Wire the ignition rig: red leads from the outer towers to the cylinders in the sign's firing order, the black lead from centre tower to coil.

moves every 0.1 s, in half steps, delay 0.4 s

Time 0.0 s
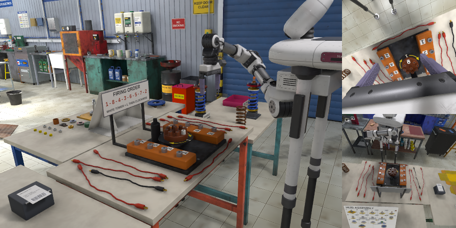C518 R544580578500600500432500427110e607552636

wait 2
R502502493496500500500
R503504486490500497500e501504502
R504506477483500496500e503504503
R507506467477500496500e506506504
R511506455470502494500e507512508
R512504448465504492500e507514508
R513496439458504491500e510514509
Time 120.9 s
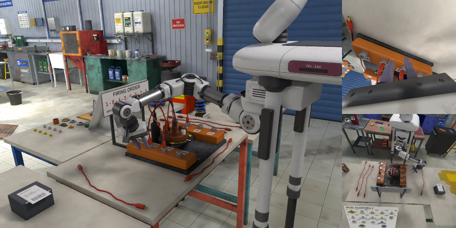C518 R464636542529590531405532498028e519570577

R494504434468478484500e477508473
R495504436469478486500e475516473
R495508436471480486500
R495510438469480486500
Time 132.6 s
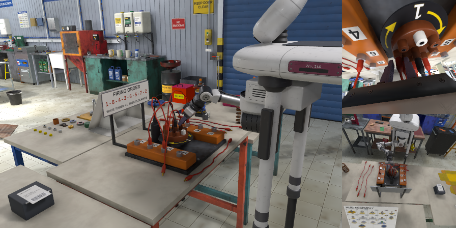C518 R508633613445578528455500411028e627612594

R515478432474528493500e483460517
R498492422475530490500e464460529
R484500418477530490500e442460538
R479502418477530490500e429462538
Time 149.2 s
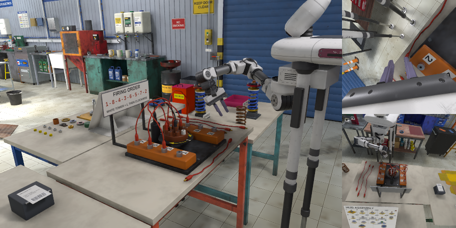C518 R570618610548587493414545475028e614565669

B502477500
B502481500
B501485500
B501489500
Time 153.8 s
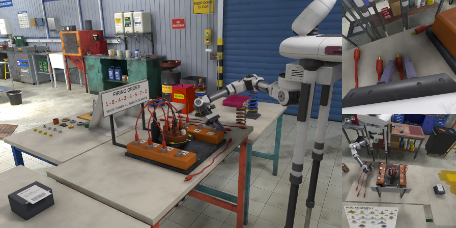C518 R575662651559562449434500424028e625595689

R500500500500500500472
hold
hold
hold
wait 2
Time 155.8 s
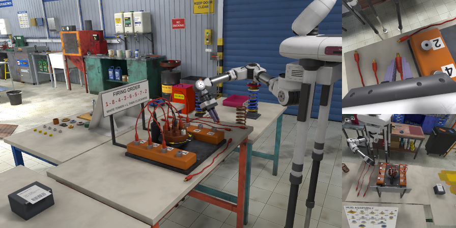C518 R560638637538586466436497423016e622571685

R433474442522498530500e449500473
R433478442523498532500e447498467
R430482441523498532500e441506465
R428484442523498532500e440496457
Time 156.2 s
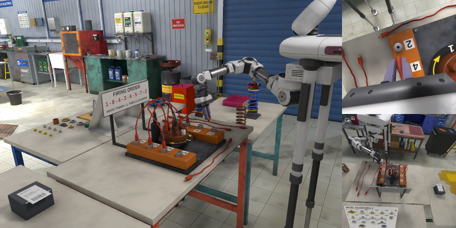C518 R545631624517597482438497422016e612565679

R428486442522498530500e439498453
R429486439522498530500e437502447
R432486436523498532500e438498440
R433486438525498531500e439506436
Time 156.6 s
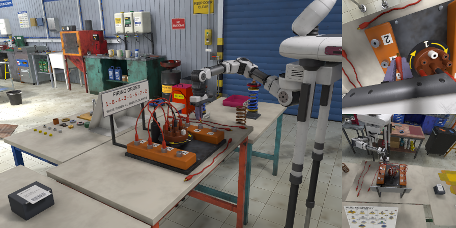C518 R531626612495600499440496420016e600565671

R431486443525498531500e443506434
R428488453522498530500e451496433
R432494473521498526500e466490445
R440500493517498521500e479494461
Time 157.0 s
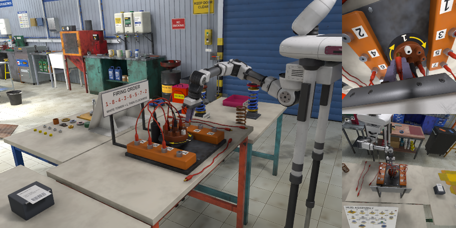C518 R516623599473595516442497419016e586566658

R452506510513500517500
R466506513509500512500
R480504510
R490502508
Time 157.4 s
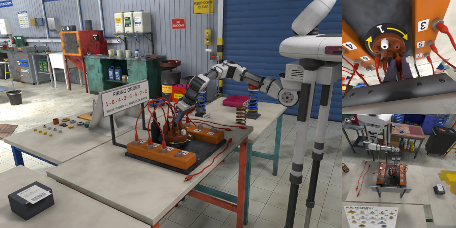C518 R501621590455584530443499418016e578565647

R496502506501500502500
hold
hold
hold
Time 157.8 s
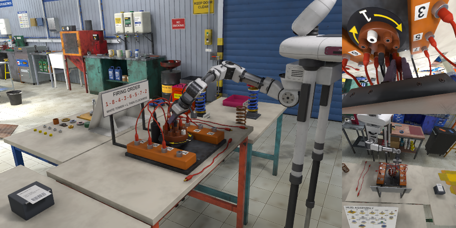C518 R494622592449579534444499417016e577566645

hold
R500512500504500499500
R502522499
R502526499504500499500
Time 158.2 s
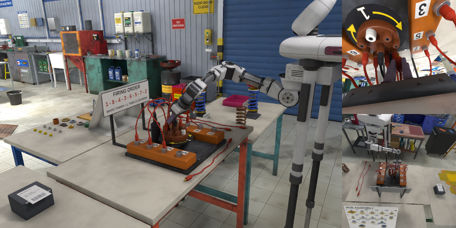C518 R494623593449579534444499417016e577566646

R500524500
R500520500
R500514500
R500512500e500498500
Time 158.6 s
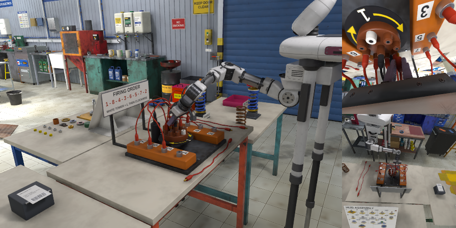C518 R494626593449578536444501417016e576568645

R500512500
R500508500
hold
hold
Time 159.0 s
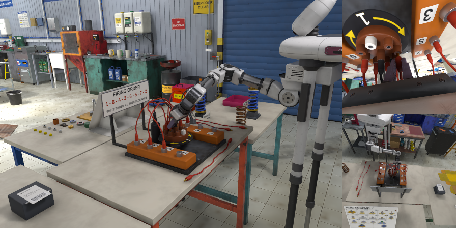C518 R494630593449578536444501417016e576569645

R502502499
hold
R502510499
R502518499499500498500
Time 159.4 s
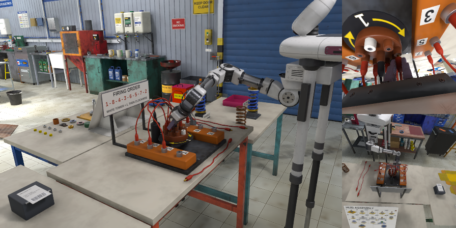C518 R494631593449578536444501417016e576569645

R500524500499500496500
R500524500496500495500
R500520500499500496500
R502518499499500498500
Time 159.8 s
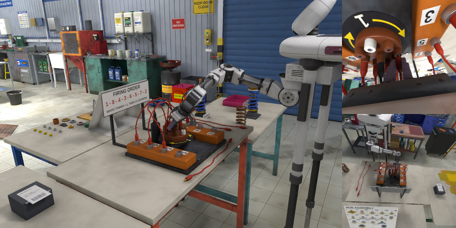C518 R494632593449578536444501417016e575570645

R502518499499500498500
hold
hold
R502506499
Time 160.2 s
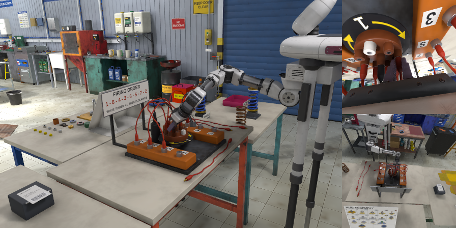C518 R494633593449578536443501418016e575571645

R502498499
R502496499
hold
hold
hold
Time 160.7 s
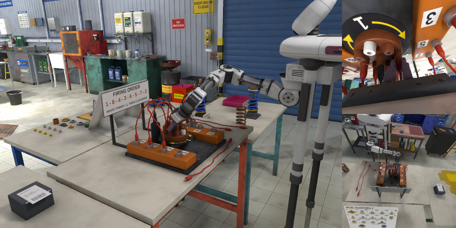C518 R494633593449578536443501418016e575571645

R502498499
R502500499500500500512
hold
hold
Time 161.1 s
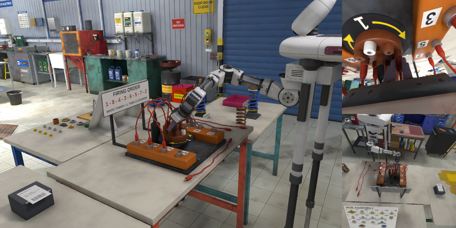C518 R494633593449579536444501417016e575571645

hold
hold
hold
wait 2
R513486491e503484497
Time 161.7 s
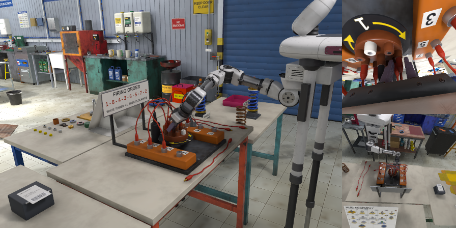C518 R495633593449579536444501417028e575571645

R529472480501498497500e507472495
R547466482505490490500
R555470494505480481500
R557482514505474474500e523508543
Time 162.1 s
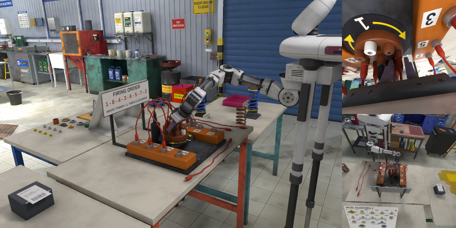C518 R495633593449579536444501417028e575571645

R553492533504472473500e528522556
R552504546503472475500e538514560
R552506553501472476500e546502559
R555504554501472476500e550500558
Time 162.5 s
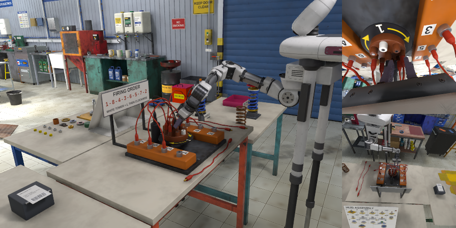C518 R506626591455583532455510411028e579566649

R554502552501472476500e548502552
R554504550503472475500e545502545
R553502548503472475500e546500540
R551504549503472475500e544502537
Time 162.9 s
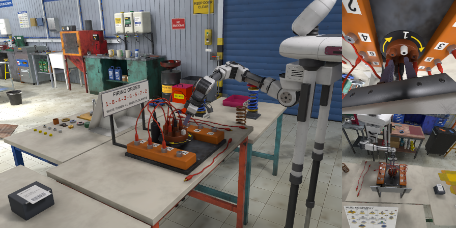C518 R518626601464590525477518404028e589568662

R547504550503472475500e544504537
R542510553501472476500e540508532
R539514556501472476500
R536516559501472476500
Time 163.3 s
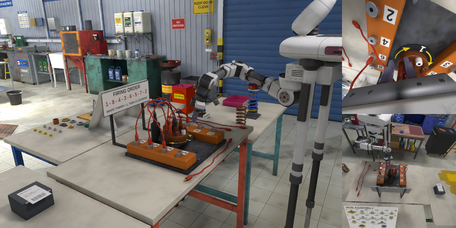C518 R529627612476595520501521402028e599568671

R533516562504472477500e535508523
R529516564504470477500e534492517
R528512566503470475500e534490515
R528510568501472476500e531496514
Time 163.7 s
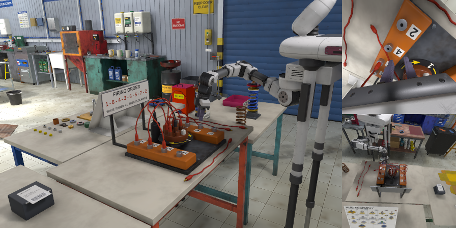C518 R538629623489598518525520405028e607571678

R528510568501472476500
R525514565502470478500
R523522560502472478500
R521534548500476478500
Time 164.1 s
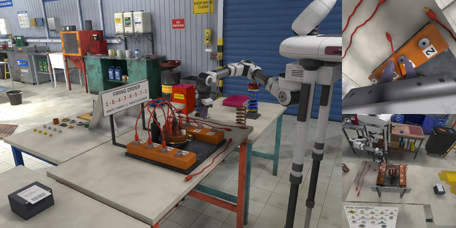C518 R544632637503598518548515414028e615570681

R515542533500480483500
R510540520499486487500
R506532510497490493500e499512503
R501520504
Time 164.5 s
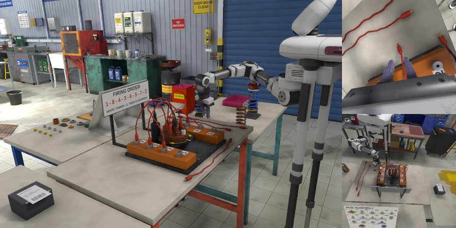C518 R549637650515597520566506425028e618573684

R501510502500498500500
hold
hold
hold
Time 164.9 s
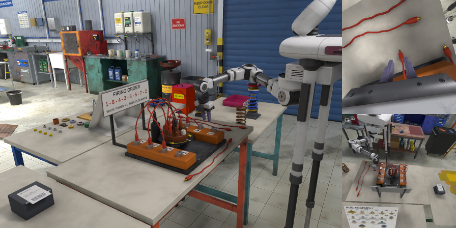C518 R550644653519596520572500431028e618576684

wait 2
R501514497501496497500
R503528497503494497500
R503546497503492497500
R504554499503490497500
R504548499e494518500
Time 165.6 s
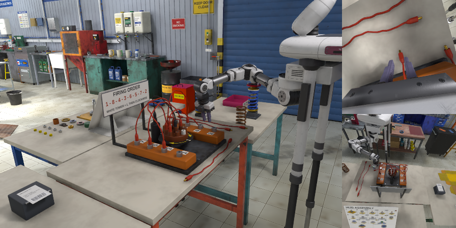C518 R551644653519596521573500431028e618577684

R504536499502496499500e496510500
R503526501
R503524501
R501518504
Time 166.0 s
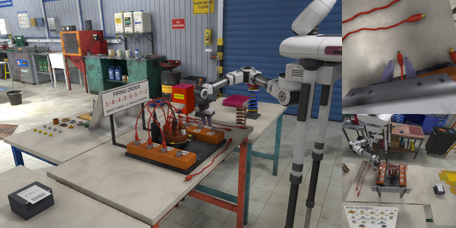C518 R551654652520595524577500436028e615582684

R501514504
R501510502
hold
R500502500
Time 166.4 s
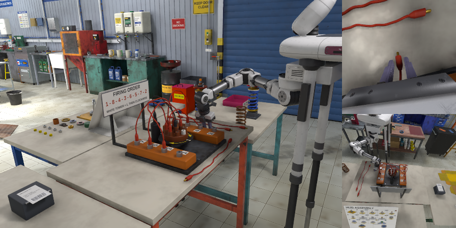C518 R552660652520595525578500437028e615584684

R500500500500500500472
hold
hold
hold
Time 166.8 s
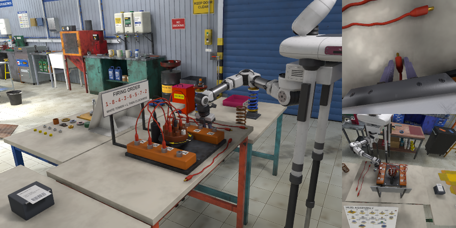C518 R552662653520595525578500437028e615585685

hold
hold
hold
hold
R500478500499500503500
